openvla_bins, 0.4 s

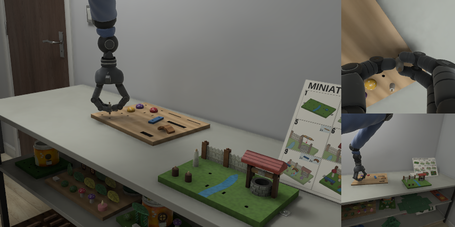R -239 -13 1445, -1 95 30, -100 0 -4, 3, tips 0 -15 158, 15 10 160, -15 10 160. Base. Camera 475, 2 -95 -30

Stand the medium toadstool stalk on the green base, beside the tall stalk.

129 120 123 128 128 128 0 128 129 128 128 127 128 128 128 128 128 128 128
